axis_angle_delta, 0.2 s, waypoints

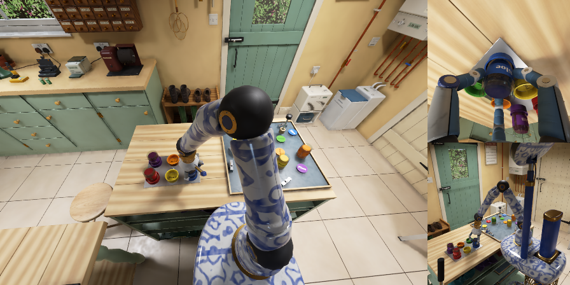R 412 236 68, 17 7 -98, -27 96 2, 55, tips 0 -36 147, 31 18 146, -30 18 147. Base. Head -4 50. Camera 17 145 742, 64 -5 -77, -8 -100 0

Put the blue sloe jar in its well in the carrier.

position: 0.0 0.0 0.0; gripper: 6.5; thumb: 0.0 -0.5 0.0; index: 0.5 0.3 0.0; middle: -0.5 0.3 0.0
base: 0.0 0.0 0.0
